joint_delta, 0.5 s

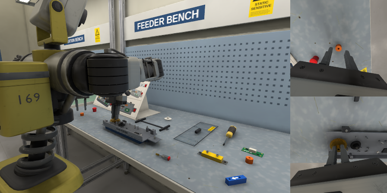R joints 91 -7 -103 70 -75 82 68, 391 101 59, -17 -2 -98, 12 -99 0, 12. L joints 106 75 -121 96 -87 74 -109, 411 429 50, 0 0 -100, -78 62 0, 38. Torso joints 425. Base. Camera -221 -506 343, 82 54 -20, 55 -83 0

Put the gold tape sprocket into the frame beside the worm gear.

R487497490494491489497488 L500500500499500500500500 B500500500
